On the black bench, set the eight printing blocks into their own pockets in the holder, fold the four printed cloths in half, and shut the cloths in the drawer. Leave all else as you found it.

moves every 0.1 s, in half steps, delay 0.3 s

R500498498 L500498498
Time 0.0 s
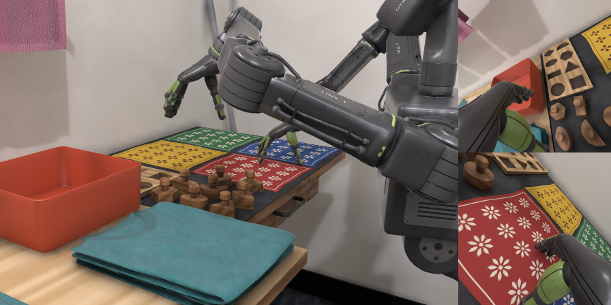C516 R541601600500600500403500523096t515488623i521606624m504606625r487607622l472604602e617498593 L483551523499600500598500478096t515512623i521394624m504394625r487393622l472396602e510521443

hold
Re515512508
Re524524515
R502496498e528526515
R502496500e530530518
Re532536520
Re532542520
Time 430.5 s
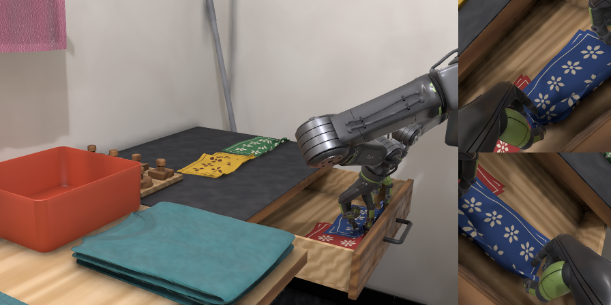C516 R617630596522597487410525534012t515527624i515566625m507543574r490540566l478539559e686559643 L592630552522597487574475438012t515472625i515434625m506456574r490460566l479461560e549558488

R496476502 L496476502
R498488500
hold
hold
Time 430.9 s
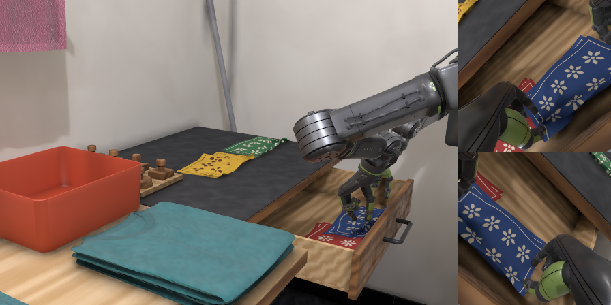C516 R616625596522597487410525535012t515527624i515566625m507543574r490540566l478539559e686557644 L591625553522597487575475438012t515472625i515434625m506456574r490460566l479461560e548555488

R492502501 L494502497
R481504506502500502500 L488504499502500502500
R471508511503500504500 L478508497503500504500
R462512514503500504500 L474514499503500506500
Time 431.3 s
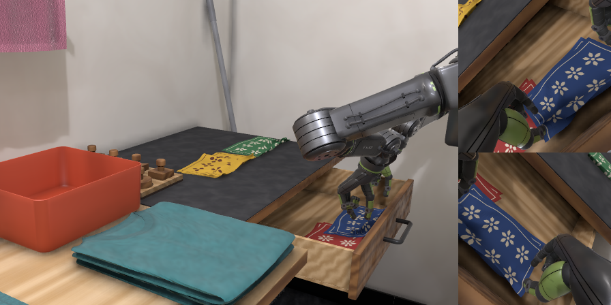C516 R616624596522597487410525535012t515527624i515566625m507543574r490540566l478539559e686557644 L591624553522597487574475438012t515472625i515434625m506456574r490460566l479461560e548554488

R462520514502500504500e476506497 L474520499503500504500
R468524512502500504500 L480522502502500502500
R479522510 L488518501
R489518505 L494512501
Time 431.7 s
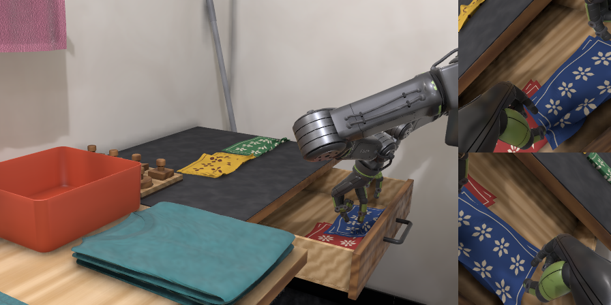C516 R609627599520597489409522535012t515527624i515566625m507543574r490540566l478539559e682559643 L586627553519598489575478438012t515472625i515434625m506456574r490460566l479461560e548554486

L498506500
hold
hold
hold
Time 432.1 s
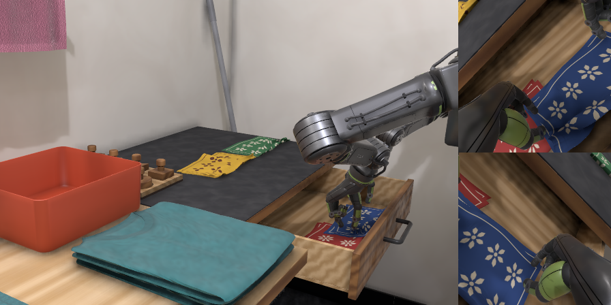C516 R604632601518598489409521535012t515527624i515566625m507543574r490540566l478539559e679560642 L583631553518598489575479438012t515472625i515434625m506456574r490460566l479461560e548555485

hold
R500500498
hold
R502500498 L502500498
R502500498
L500500498
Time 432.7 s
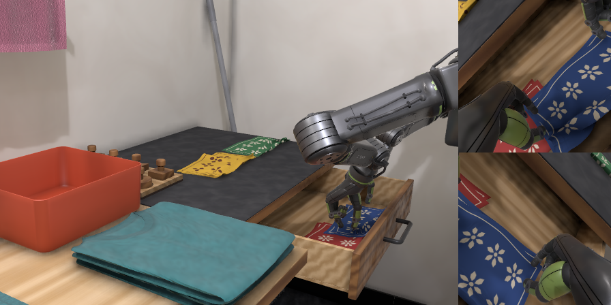C516 R604632601518598489409521535012t515527624i515566625m507543574r490540566l478539559e679560642 L583631553518598489575479438012t515472625i515434625m506456574r490460566l479461560e548555485

R500500498 L500500500
hold
R500500498 L502500498
hold
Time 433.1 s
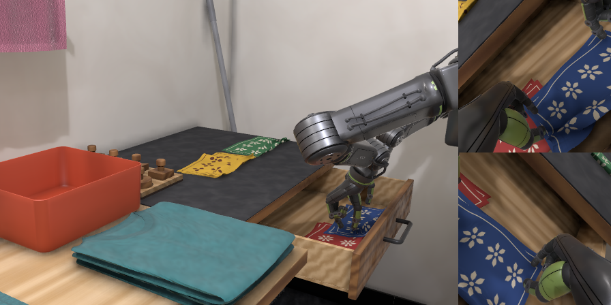C516 R605632601518598489409521535012t515527624i515566625m507543574r490540566l478539559e679560642 L583631553518598489575479438012t515472625i515434625m506456574r490460566l479461560e548555485

R502500500 L500500498
hold
hold
hold
L502500498
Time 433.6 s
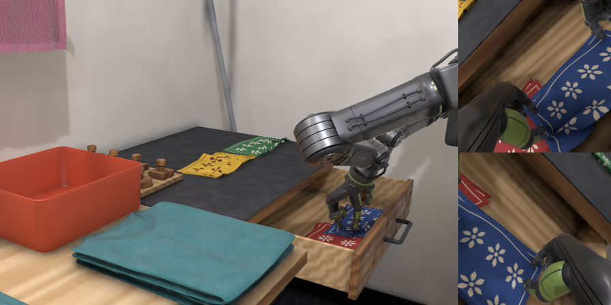C516 R604633601518598489409521535012t515527624i515566625m507543574r490540566l478539559e679561642 L583632553518598489575479438012t515472625i515434625m506456574r490460566l479461560e548555485

R500504498 L502504498
R500510498 L502508498
R502510498 L500510500
R502508498 L500510500
R500506498 L500506498
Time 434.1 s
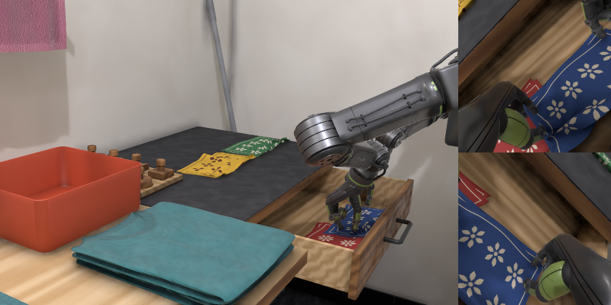C516 R604634601518598489409521535012t515527624i515566625m507543574r490540566l478539559e679561642 L583633553518598489575479438012t515472625i515434625m506456574r490460566l479461560e548556485

L500504498
R504502497 L502502498
R504500497 L502500498
Ri500502501 L502500496500500500500
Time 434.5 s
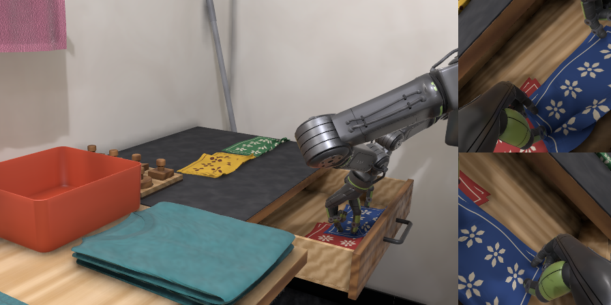C516 R604635601518598489409520535011t515527624i515564625m507543574r490540566l478539559e679562641 L583634554518598489575479438012t515472625i515435625m506456574r490460566l479461560e549557485

Li500499501
L502500498
R502500498
hold
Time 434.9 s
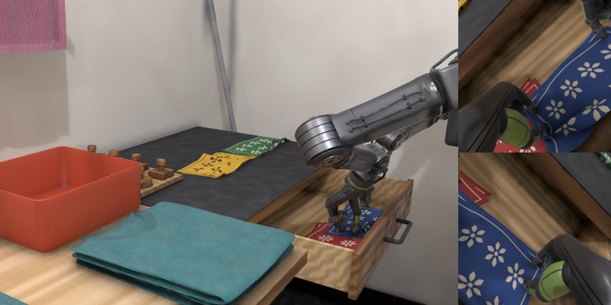C516 R604635601518598489409520535012t515527624i515565625m507543574r490540566l478539559e679562641 L583634554518598490576479438012t515472625i515435625m506456574r490460566l479461560e549557485

Ri499502500
hold
Li500498500
L500500498
R498500500 L498500498
R496500500 L494500499
R494500499 L488500503
R490500501 L484500502
R490498501i500503501 L482500502i499497501
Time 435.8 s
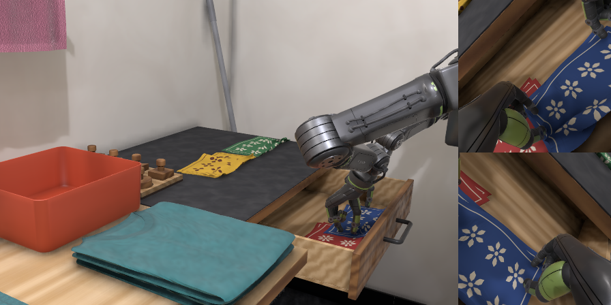C516 R604635601518598489409521535012t515527624i515565625m507543574r490540566l478539559e679562641 L583634553518598490575479438012t515472625i515435625m506456574r490460566l479461560e549557485

R490498501 L482500502
R490500501 L484498502
R490500501 L486500502
R492500501 L488500503i499497500
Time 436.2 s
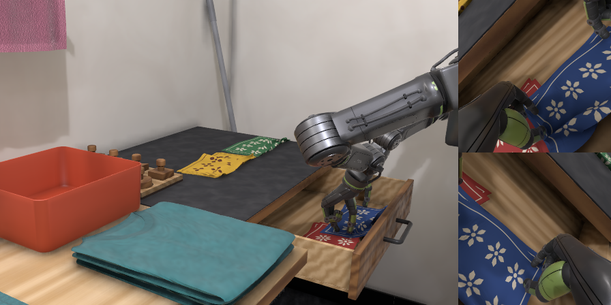C516 R603634601518598489409521535012t515527624i515565625m507543574r490540566l478539559e678562641 L579634554518598489575479438011t515472625i516436625m506456574r490460566l479461560e548556484

L492500501i499496500
R498498500i499504501 L496500500
hold
hold
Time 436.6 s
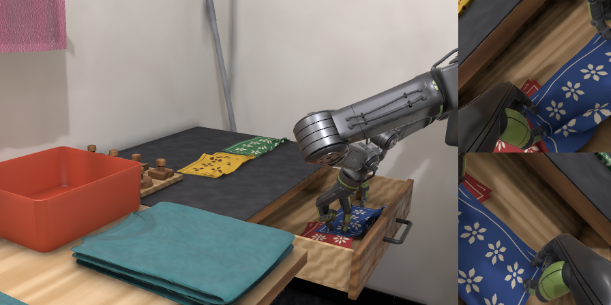C516 R600634601518598489409521535012t515527624i515565625m507543574r490540566l478539559e676562641 L576634555518598489575479438011t515472625i515435625m506456574r490460566l479461560e548554484

hold
Ri499503500 L504494498500498500500t500507500i499489501
L508488499500496502500t500517500i499476500
L508488499i499476499
L506492497i500484498
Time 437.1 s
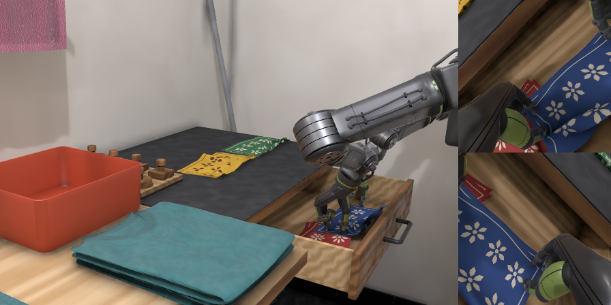C516 R600634602518598489409521535012t515527624i515566626m507543574r490540566l478539559e676562641 L576634555518598489576479438012t515472625i515434625m506456574r490460566l479461560e548554484

L507496495i501501500
L507498495502500502500i501507501
L507500493503500506500i501508501
L509500493505500509500
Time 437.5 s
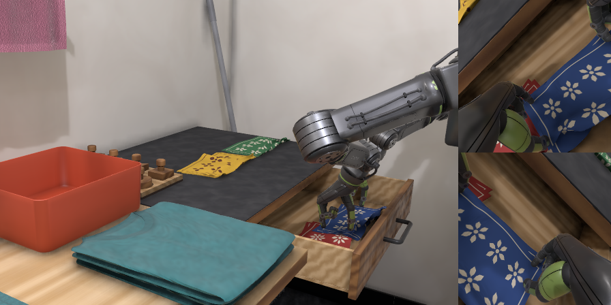C516 R600634602518598489409521535012t515527624i515566625m507543574r490540566l478539559e676562641 L577632555517598490577480439041t515488625i514408624m506456574r490460566l479461560e548554484

L509500493507500509500
L513500495507500511500e503504508
Ri500502500 L526500503509502511500e490460569
L516502498509502513500e481402627
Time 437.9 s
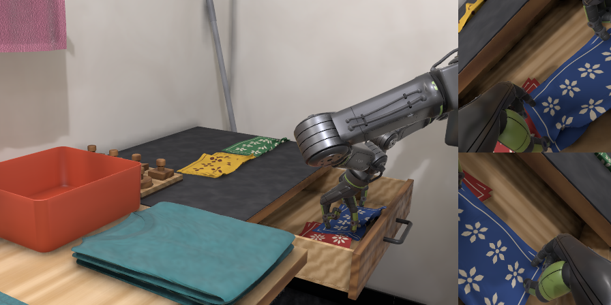C516 R600634602518598489409521535012t515527624i515566625m507543574r490540566l478539559e676562641 L578633554513599492578485439038t515489625i515417626m506456574r490460566l479461560e548556484

L501506490506498515500e499392645
L493504489506496515500e524412636
L495502493505498511500e528452590
hold
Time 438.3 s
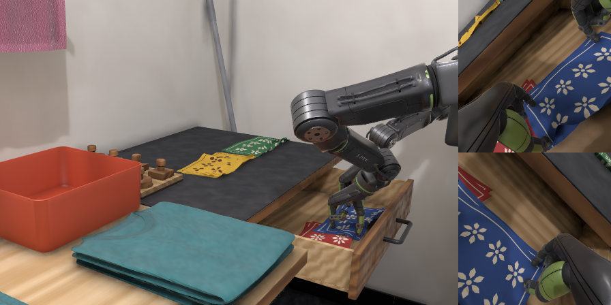C516 R600634602518598489409521535013t515527624i515567625m507543574r490540566l478539559e676562641 L581633553503600499578497437038t515489625i515417626m506456574r490460566l479461560e546547498

Ri500501500
L500500498
L500500498500500502500
Ri499500501
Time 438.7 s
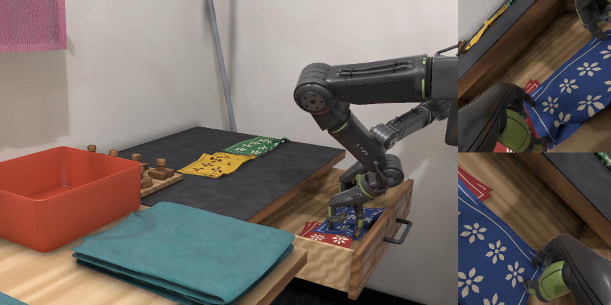C516 R600634602518598489409521535013t515527624i515567625m507543574r490540566l478539559e676562641 L580634553497600502579503438038t515489625i515417626m506456574r490460566l479461560e550535517

L502498498
hold
R500490500 L500496498498500496500
R500478500 L500490500497500494500e492492485
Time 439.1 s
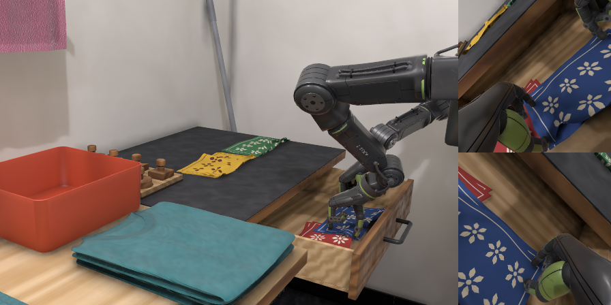C516 R600634602518598489409521535012t515527624i515566626m507543574r490540566l478539559e676562641 L580634553496600502579504438038t515489625i515417626m506456574r490460566l479461560e550535517

R500462502i500499499 L502486500495500491500e488490478
R499450506 L506486501495498489500e490492481
R497444510 L512490501495494491500e495504487
R497442512 L522496505497492494500e502516498
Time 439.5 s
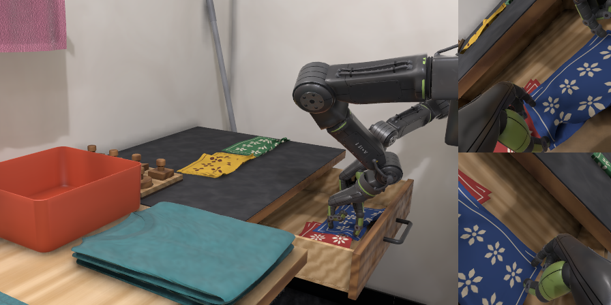C516 R600631602518598489409521535013t515527624i515567626m507543574r490540566l478539559e676561641 L580633553500600500579500438038t515489625i515417626m506456574r490460566l479461560e550534515

R496440514 L523502509498490498500e507528505
R498442514502500500500 L518506514502488502500e513536510
R498442514 L513508512503488506500e513540508
R496440514 L505510507507492511500e512542501
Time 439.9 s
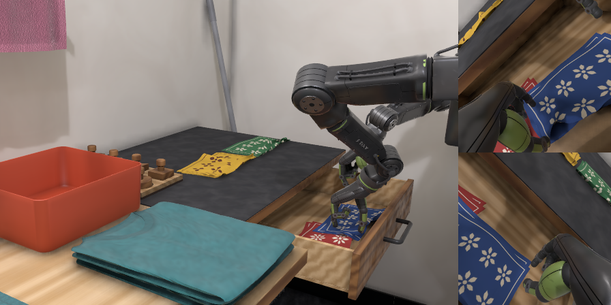C516 R599619604518598489409521535012t515527624i515565625m507543574r490540566l478539559e677556644 L584632554506600497581493442038t515489625i515417626m506456574r490460566l479461560e548535513

R497446510 L498508504507496511500e507534495
R497452510 L492504503505496507500e503522490
R499462508 L492502501t500498500i500503500e500516486
R499470506 L494500501502500502500t500492499i500509499m500501498r500500498l500499498e498512486
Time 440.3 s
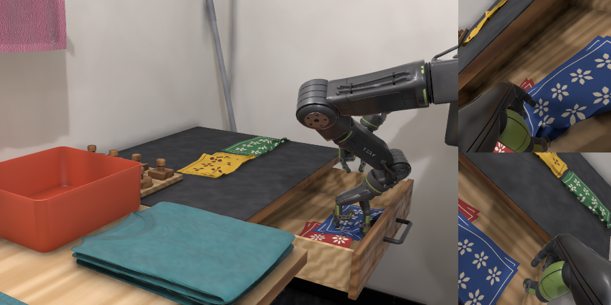C516 R599607608518598490409520535012t515527624i515565625m507543574r490540566l478539559e677550647 L586634556500600500585500448038t515489625i515417626m506456574r490460566l479461560e551543514

R500484502 Lt501486498i501515498m500500497r500500497l501500497e499510490
Lt501489499i501511499m500500497r500500497l501499497
Lm500500497r500500497l501499497
R500498496 Lm500500497r500500497
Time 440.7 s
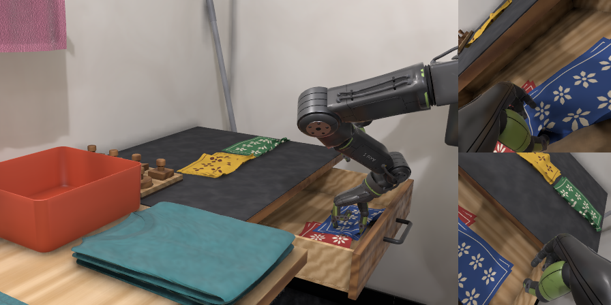C516 R599599610518598490409520535012t515527624i515565625m507543574r490540566l478539559e678546648 L584635557498600502586503449029t515484624i515423625m506456573r490460565l478461559e551547512

Li499501500m500500497r500500497l500500498
Lm500500497r500499498l500500498
R500498498 L500500498t499500501i499499501m500500499r500499500l500500499
L500502498502500504500m500500501l500500501
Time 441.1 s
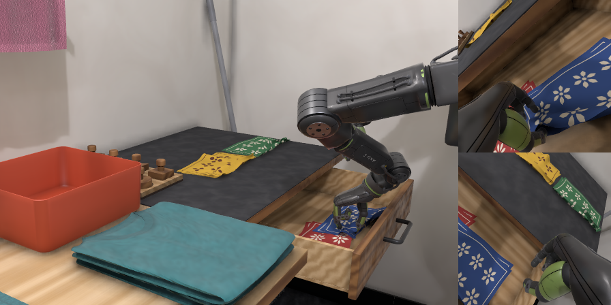C516 R599599610518598490409520535012t515527624i515565625m507543574r490540566l478539559e677545648 L584635557498600502586503449017t516476623i516432624m506456569r490460561l479460555e551548511

L500506498m500500503r499500502l500500502
L500506498502498502500t500499500i500501500m500500503r499500502l500501502
L500506498i500501500m500500503r500500502l500501502
L500504498r500500502
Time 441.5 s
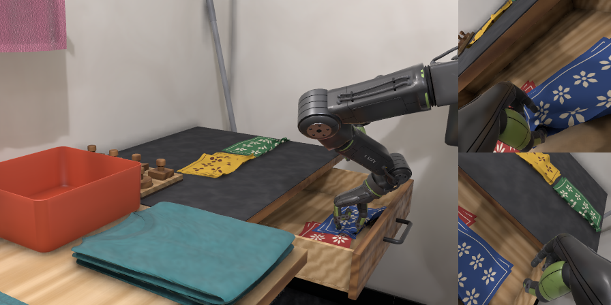C516 R599599610518598490409520535012t515527624i515565625m507543574r490540566l478539559e677545648 L584635557496600502586505449018t515476624i515431625m506456568r490459560l479460555e551548511

Lm500500502l501500501
L498502498l501500501
Lr500500501
L500500498m500500501
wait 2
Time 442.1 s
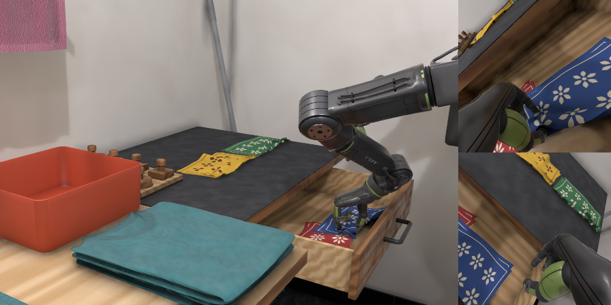C516 R599599610518598490409520535012t515527624i515565625m507543574r490540566l478539559e677546648 L584635557495600503586505450017t515476624i515432625m506457572r490459563l479461557e552549512

hold
L500502498498502496500l500500501
L498504498497502494500r500500501
L498502498497500496500
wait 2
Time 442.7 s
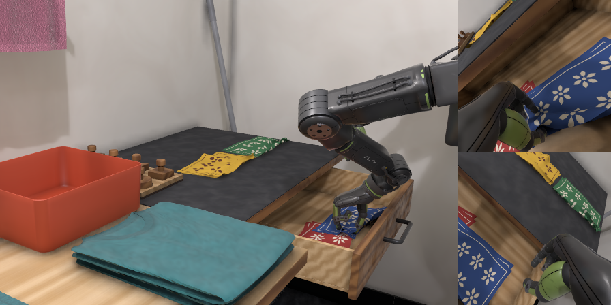C516 R599599610518598490409520535012t515527624i515565625m507543574r490540566l478539559e677545648 L584635558497600502586504449016t515476624i515432625m506457572r490459564l479461558e551548511

L500500496
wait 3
L498502498498500498500t500503500i500497500m500500501
L498502498498498498500t500509500i500490500
L496502498500496498500t500513500i500485500m500500502r500500501l500500501
L494502499500496498500t500511500i499485501
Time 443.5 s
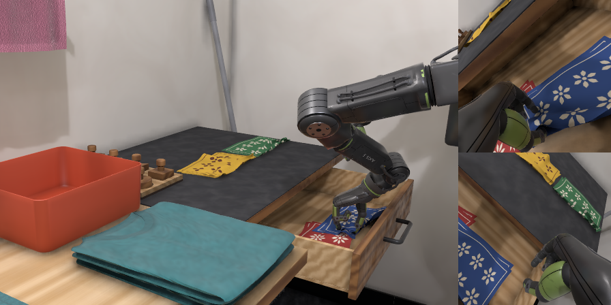C516 R599599610518598490409520535012t515527624i515565625m507543574r490540566l478539559e677546648 L583635557498600501586502449016t515476624i515432625m506457572r490459565l479461559e551548511

L492502501500494500500i499487500
L492502499500492500500i499490500
L494502499500492500500i500492500
L492502499500494500500
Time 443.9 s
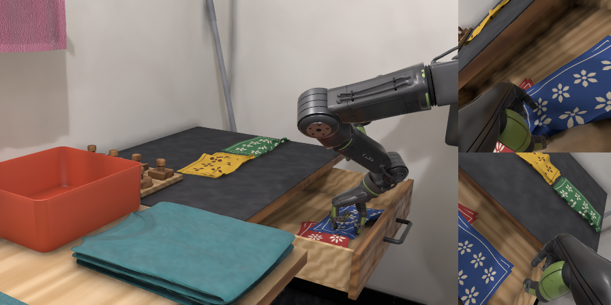C516 R599599610518598490409520535012t515527624i515565625m507543574r490540566l478539559e677545648 L583635558499600501587501451033t515487624i515422625m506457574r490459566l478461560e551547510

L492500499500494500500i500497500
L492500499500494500500i500499500
hold
L496500498500498500500i500501500
